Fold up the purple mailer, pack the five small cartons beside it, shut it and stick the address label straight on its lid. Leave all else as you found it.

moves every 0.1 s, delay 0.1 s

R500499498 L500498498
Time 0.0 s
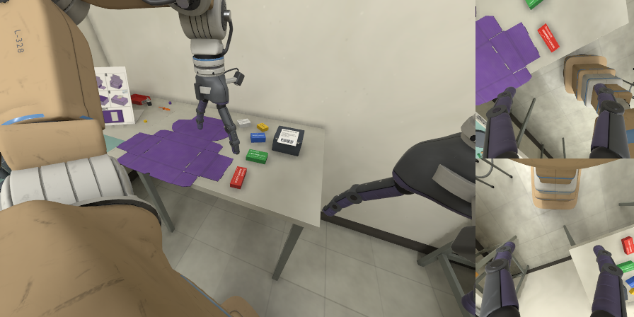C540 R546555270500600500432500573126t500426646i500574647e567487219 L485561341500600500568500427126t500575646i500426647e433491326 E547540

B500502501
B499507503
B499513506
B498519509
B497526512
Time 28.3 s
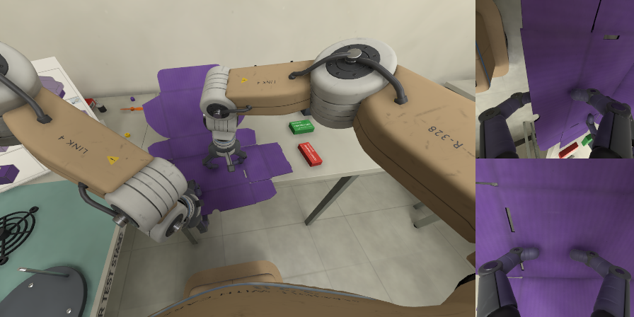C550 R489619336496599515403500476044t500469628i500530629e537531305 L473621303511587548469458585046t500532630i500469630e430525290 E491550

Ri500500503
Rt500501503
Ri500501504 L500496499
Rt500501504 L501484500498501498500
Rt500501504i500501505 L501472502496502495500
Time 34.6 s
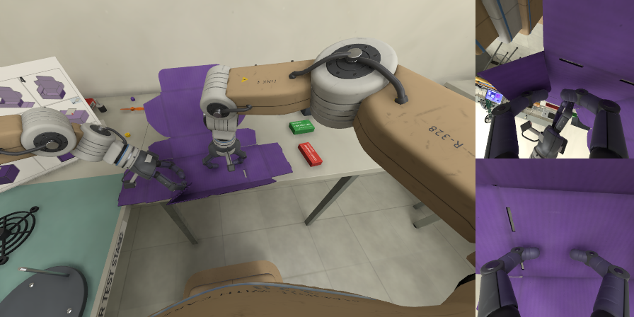C550 R489618336496599515403500477044t500470630i500530630e538531305 L463611314572569496465541584013t500515630i500485631e383540273 E491550

L502500498498500499500t500501501i500499501
Ri500508505 L486493510508500501500i500495503
L471487518515500504500i500493504
L459484515518500505500i500495503
L454485506517500504500t500505500i500493501
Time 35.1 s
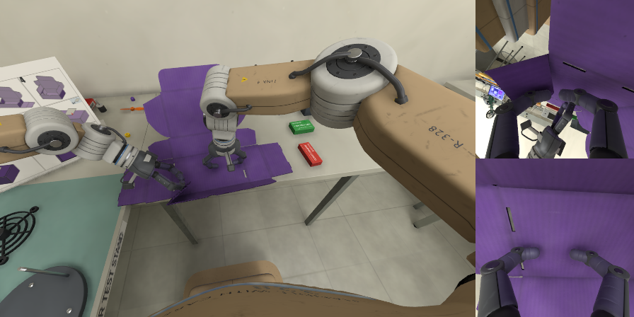C550 R489618336496599515403500477044t500470630i500530630e538531305 L456609317571571502465534587012t500514630i500486631e377537268 E491550

L457490499511500502500t500517501i500483500
L465494496i500485499
L467494496t500511501i500490499
L471495496e494492489
L482497497
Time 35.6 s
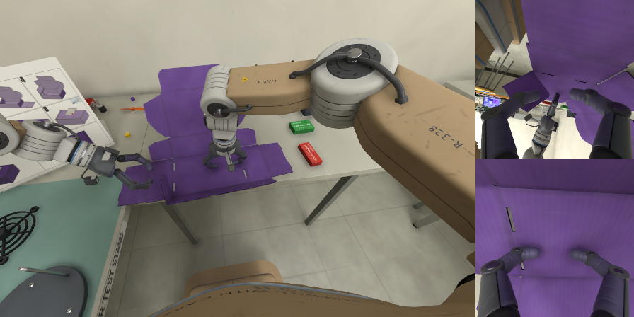C550 R489618337496599515403499477044t500470630i500530630e538531305 L434605317569571511464521591045t500531631i500470631e369533257 E491550

Ri500509506 Lt500500499
hold
Rt500497504
L500499502500500501500
L491499515503498503500
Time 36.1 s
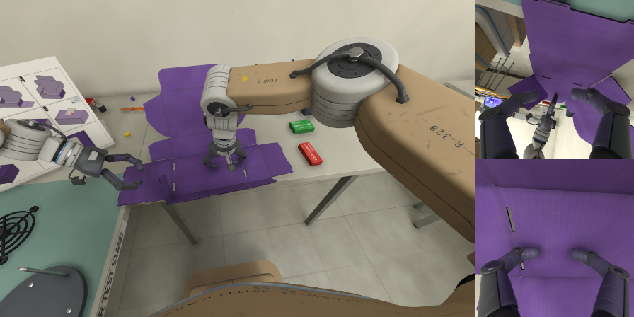C550 R489618337496599515403499477044t500470630i500530630e538531305 L431604317569572511464521591046t500532631i500469631e369532257 E491550

L482501530506495505500
L481506537507494506500
L483512538508493506500
Ri500510505 L488521537508493506500
Rt500497503 L496527532508494506500
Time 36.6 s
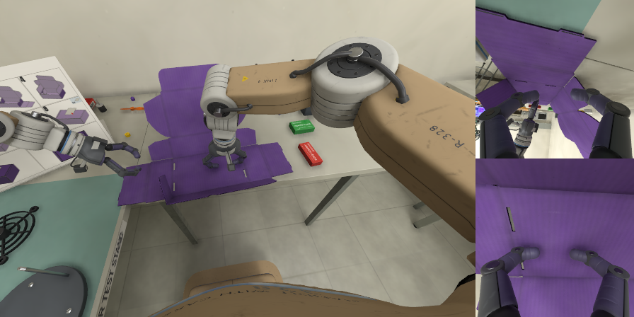C550 R489618337496599515403499477043t500470630i500530630e538531305 L422608334561575525454508589046t500532631i500469631e373535264 E491550

L512521521505496504500
L527509510
L534503504
L532500502501500500500
L517494494501505499500
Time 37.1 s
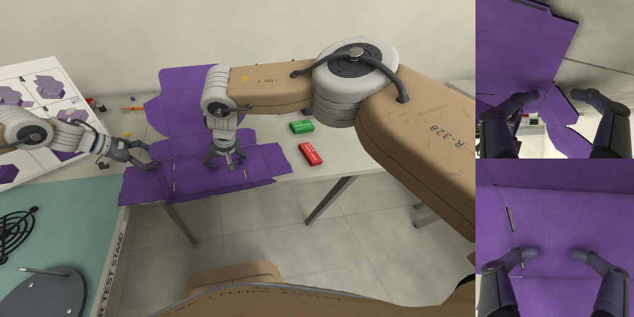C550 R489618336496599515403499477044t500470630i500530630e538531305 L432616343557576531451501587046t500532631i500469631e379539270 E491550

L502488485500510498500
L499483479498514497500
Ri500511506 L504481477495516496500t500501501i500501500
L510482480492516495500t500497499i500507498
L515484485490516494500t500491497i500514495
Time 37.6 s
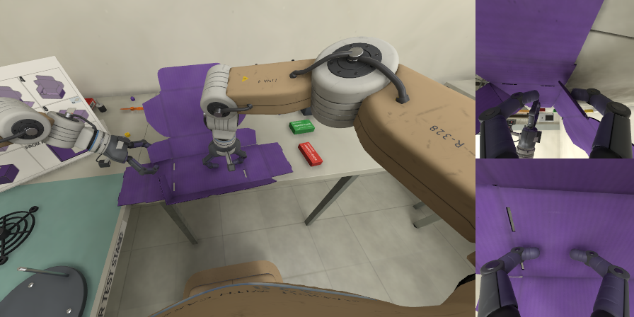C550 R489618336496599515403499477044t500470630i500530630e538531305 L435609333566574515471507595047t500533631i500470631e379535270 E491550

L519486490491515494500t500485494i500521490
L521491495495513495500t500482492i500523489
L524497499504509498500t500487495i500516494
L524502504513503502500t500493499i500506501
Rt500496504 L523505508521501505500t500506506i500486511e491501494
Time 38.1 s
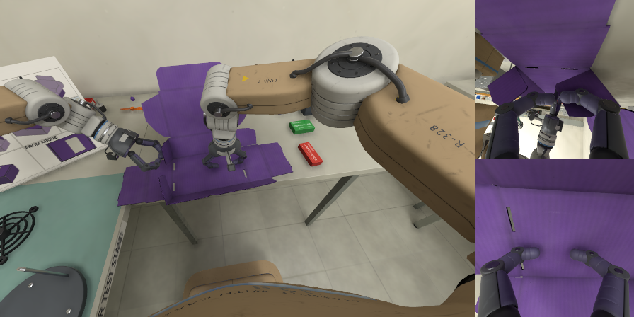C550 R489618336496599515403499477044t500470630i500530630e538531305 L446605330572570497493512599000t500513623i500496620e386534276 E491550

L521506513525500506500t500505507i500487510e492500495
L518506519526499506500t500505506
Ri500512506 L515508523526499505500t500500502i500499501
L511511524524500505500t500496499i500504499
L508511522521500505500t500494497i500508497
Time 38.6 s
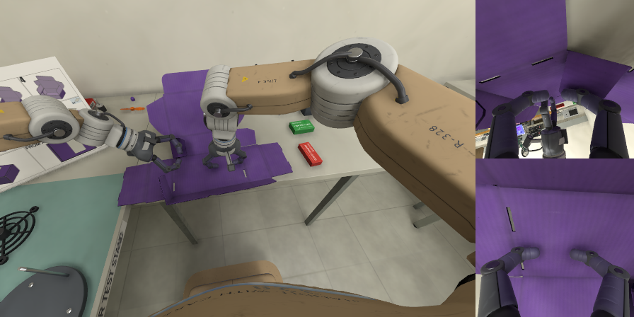C550 R489618337496599515403499477044t500470630i500530630e538531305 L455610340564571528494468594016t500517631i500485630e385537275 E491550

L505507514513499503500t500494497i500508497
L501501502504499501500t500501501i500498501
L492491485494499498500
L485484473487500497500t500504503
L488487479489500498500
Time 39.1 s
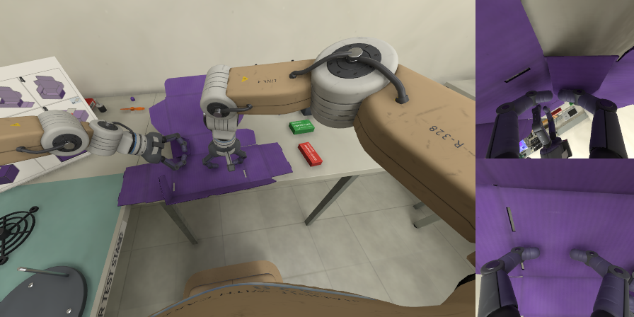C550 R489618336496599515403499477044t500470630i500530630e538531305 L455611343562569537495457590009t500513629i500488629e383538274 E491550

L496495492i500499501
hold
L501499499t500500499
L501499499
Ri500513506 Lt500499499
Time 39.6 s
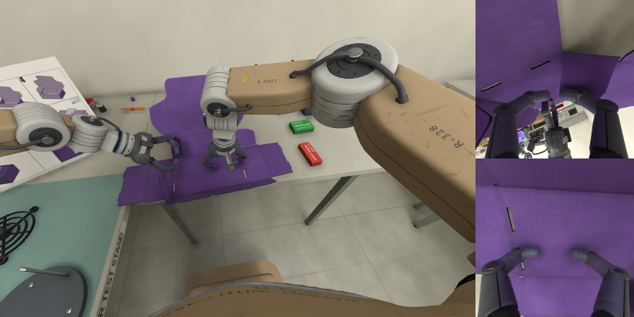C550 R489618337496599515403499477044t500470630i500530630e538531305 L452608337564571530494466594013t500515630i500486631e381535271 E491550

hold
Rt500495503 L491495495496500498500
L472489486489500496500
L463488481488500496500t500509500i500491500
L465493481
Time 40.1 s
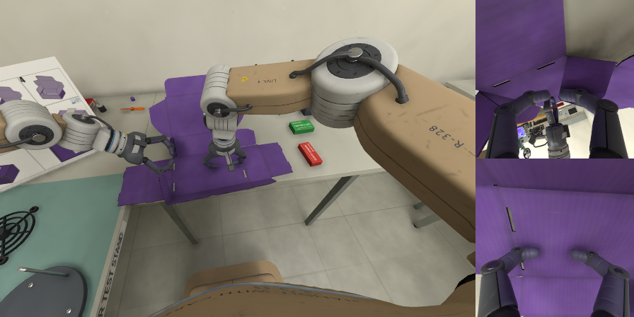C550 R489618336496599515403499477044t500470630i500530630e538531305 L444606333566571523493475597013t500515630i500486631e376533267 E491550

L468497484
L469498484
L476498486496494501500e489494484
L486498489489483502500
Ri500514506 L493497492485476502500
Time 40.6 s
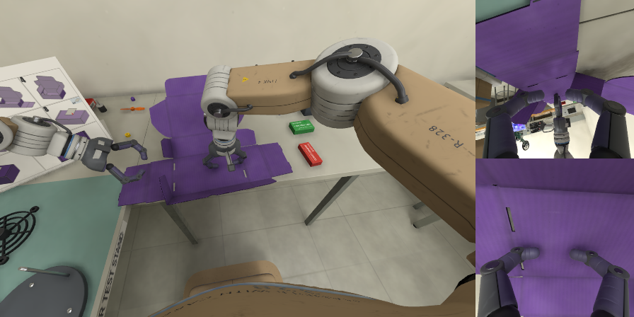C550 R489620337496599515403499477044t500469630i500530630e538532305 L428606326565573523485482597030t500524630i500477631e369532257 E491550

Rt500496504 L494498493483474502500
L494497494483473503500
L494497494484473503500
Rt500495504 L494497495483472503500
L493498495483473503500e507490507
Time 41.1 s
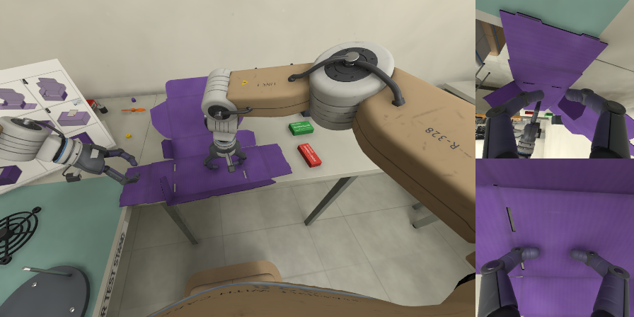C550 R489620337496599515403499477044t500470630i500530630e538532306 L424606322549583528440508580030t500524630i500477631e368530255 E491550

L493498496484473503500e506489507
Ri500514506 L493498496484473502500e509492510
L492498497483473502500
L491500497483473503500
L491500498483473503500
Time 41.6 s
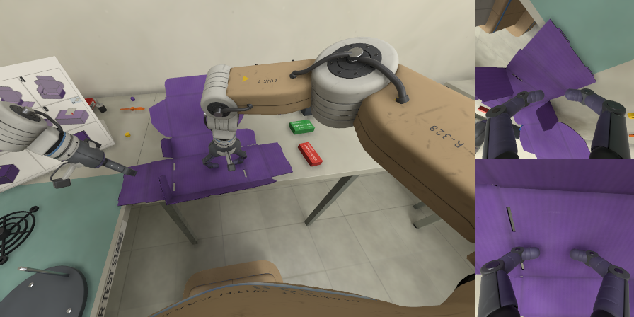C550 R489618337496599515403499477044t500470630i500530630e538531306 L419604320532592521409524535030t500524630i500477631e372524260 E491550

L491500498483472503500
L491503498484473503500
L490508497485476504500
L490516497489482505500
Rt500494504 L492525497494491507500
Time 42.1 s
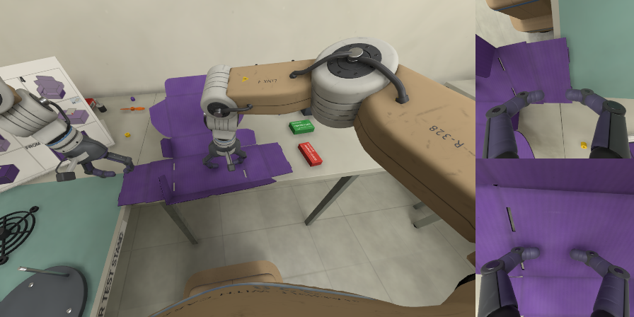C550 R489618337496599515403499477044t500470630i500530630e538531305 L413607319520598506404521482030t500524630i500477631e378524268 E491550

Ri500515506 L495527498498498506500e507510510
L499521499e504509506
L501513499e502506503
hold
hold
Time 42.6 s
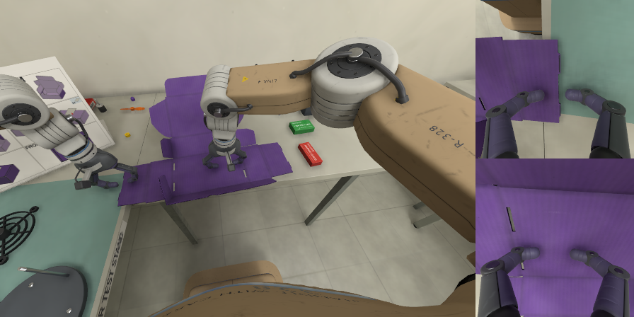C550 R489618337496599515403499477044t500470630i500530630e538531305 L411618318514599503404514477030t500523629i500477631e380528270 E491550

hold
L505500500t500500501
L509500501
L512500502
L512499502
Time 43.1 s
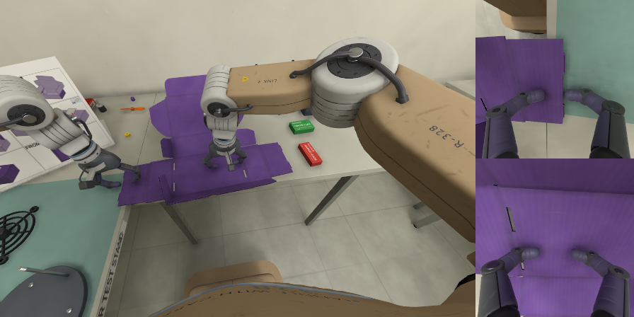C550 R489618337496599515403499477044t500470630i500530630e538531305 L413618319514599503404514477030t500523629i500477631e382528272 E491550

L508495501501501497500
L507490500502501493500
L507484500502501489500
Rt500494504 L508479501503500485500t500494499
L510477502504500483500t500492498
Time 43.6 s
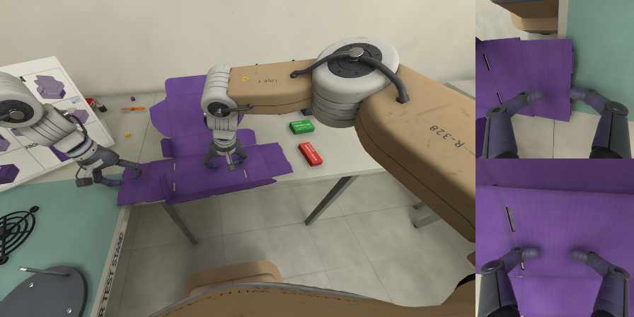C550 R489618337496599515403499477044t500470630i500530630e539531306 L416613319527596506406528478038t500531633i500477631e377528267 E491550

Ri500516506 L513478502505501481500t500489496
L517479503505501480500t500487495
L514482502504500481500t500495498
L513483502504500481500t500502500
L512487502504500483500
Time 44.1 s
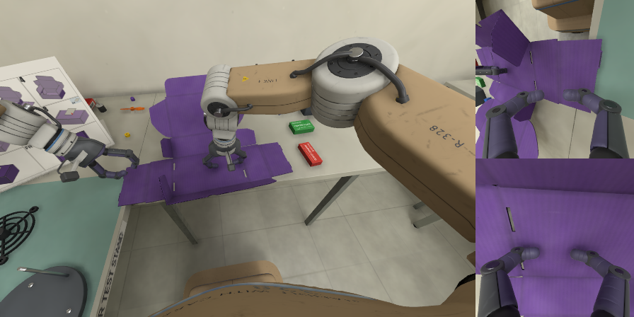C550 R489618337496599515403499477045t500469630i500531630e538531305 L423602321557581513421559482028t500521629i500477631e370532258 E491550

L511501502503500490500
L511513501501500497500
L515512501500500501500
Ri500515506 L520503502499500502500
L523494503499500505500e509491515
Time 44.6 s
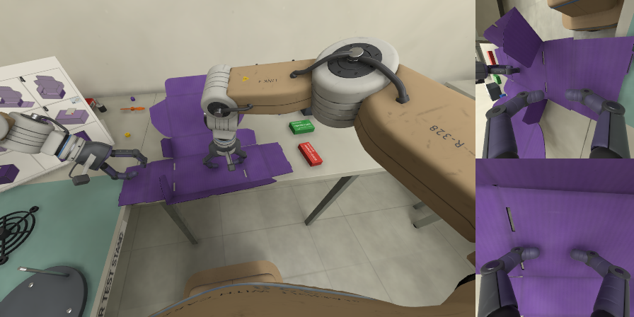C550 R489618337496599515403499477045t500469630i500531630e538531306 L431605322563576514426565483030t500523630i500477631e371536260 E491550

Ri500514506 L524487504499500508500
L525483504498500510500
L527482504498500511500
L529483504498500511500
L530484504498500510500
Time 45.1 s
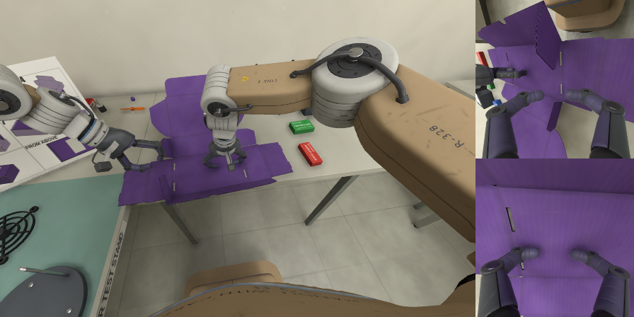C550 R489618337496599515403499477045t500469630i500531630e538531305 L444598324549587511415550481030t500523630i500477631e381527271 E491550

L528484505
L525484505
L522487504500500499500
L521490504501500496500
L519496504501500494500
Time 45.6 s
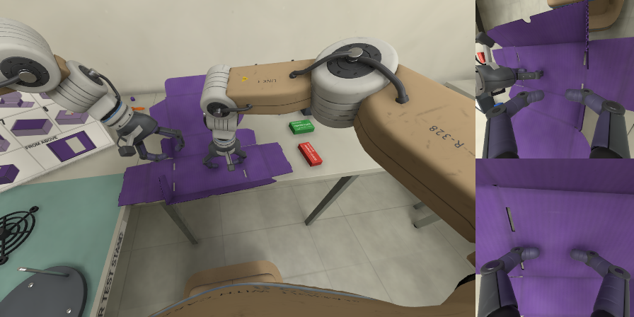C550 R489618337496599515403499477045t500469630i500531630e538531305 L457591327547588511414548481030t500523630i500477631e390523277 E491550

L515498503501500494500
L500484499501500496500e493494494
L482467495
L469463492
Ri500513506 L466468491
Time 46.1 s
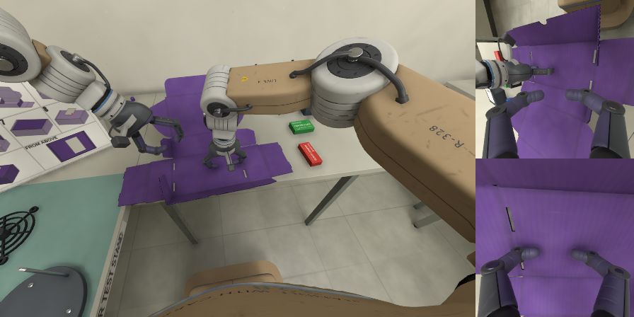C550 R489618337496599515403499477045t500469630i500531630e538531305 L453580326552585512417553481030t500523630i500477631e385518272 E491550

L478481494
L492492497
hold
hold
hold
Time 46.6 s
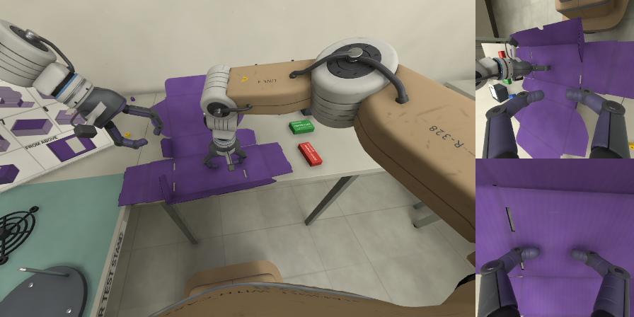C550 R489618337496599515403499477045t500469630i500530630e538531305 L447576325552585512417553481030t500523630i500477631e383516269 E491550

hold
Rt500495503
L491504497500500502500
L474511494499500506500
L462516491498500509500
Rt500496504 L459518490498500510500
L458520490497499511500
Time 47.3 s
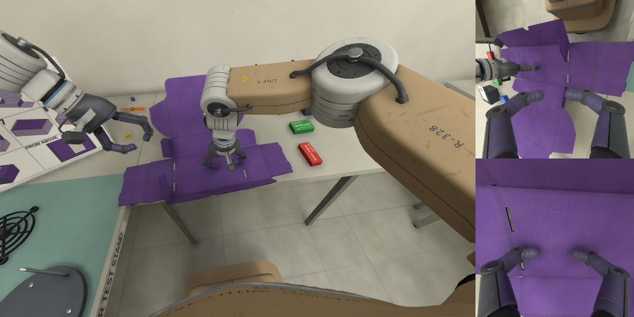C550 R489618337496599515403499477045t500469630i500530630e538531305 L434581322544589510413545480030t500523630i500477631e379517265 E491550

L460520490497499511500e496499495
L464526492498500511500e498501498
L473535496498500511500e500508504
L481543498498500511500e505513511
L486545499498500510500
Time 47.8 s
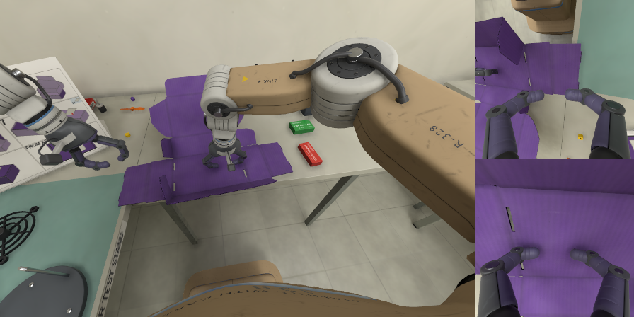C550 R489618337496599515403499477045t500469630i500530630e538531306 L415598319526596506406527478030t500523630i500477631e378520266 E491550

L491540499498500509500
L494533498499500507500
L498524499500500505500
L500517499
L501511499
